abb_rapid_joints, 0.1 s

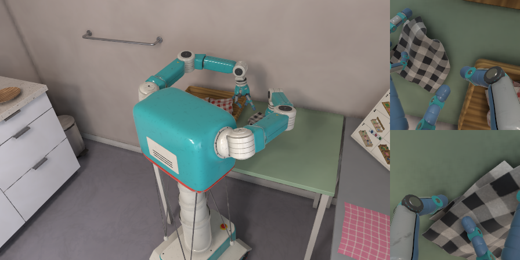R joints 80 19 -78 48 88 -76 -41, 576 -81 18, 0 6 -100, 7 100 6, 29, tips 0 -21 123, 97 0 108, 0 21 123, -96 0 108. L joints 93 34 -82 82 101 -78 51, 498 58 145, -1 -11 -99, -97 24 -2, 22, tips 0 18 123, 96 0 108, 0 -18 124, -92 0 112. Torso joints 421. Base. Camera -613 -785 1095, 51 59 -62, 70 -71 -9
T_ROB_R: MoveAbsJ [79.8,18.7,-77.7,48.4,87.6,-75.9,-41.4], vmax, fine, tool0;
T_ROB_R: g_MoveTo 28.8;
T_ROB_R: Set_thumb [0.0,-21.0,122.9];
T_ROB_R: Set_index [96.8,0.0,108.0];
T_ROB_R: Set_middle [0.0,21.2,123.3];
T_ROB_R: Set_ring [-95.6,0.0,108.4];
T_ROB_L: MoveAbsJ [93.4,34.2,-81.8,81.8,100.5,-77.6,51.0], vmax, fine, tool0;
T_ROB_L: g_MoveTo 22.5;
T_ROB_L: Set_thumb [0.0,18.1,123.2];
T_ROB_L: Set_index [96.2,0.0,108.3];
T_ROB_L: Set_middle [0.0,-17.8,123.5];
T_ROB_L: Set_ring [-92.2,0.0,112.1];
Set_torso [421.3];
Set_base [0.0,0.0,0.0];

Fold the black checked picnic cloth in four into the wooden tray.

T_ROB_R: MoveAbsJ [79.6,18.4,-77.7,48.1,87.5,-75.7,-41.6], vmax, fine, tool0;
T_ROB_R: Set_thumb [0.0,-21.1,122.9];
T_ROB_R: Set_index [97.0,0.0,107.8];
T_ROB_R: Set_middle [0.0,20.8,123.2];
T_ROB_R: Set_ring [-95.8,0.0,108.0];
T_ROB_L: g_MoveTo 22.3;
T_ROB_L: Set_thumb [0.0,18.7,123.3];
T_ROB_L: Set_index [96.2,0.0,108.2];
T_ROB_L: Set_middle [0.0,-18.2,123.7];
T_ROB_L: Set_ring [-96.1,0.0,108.1];
Set_base [-0.1,0.0,0.0];
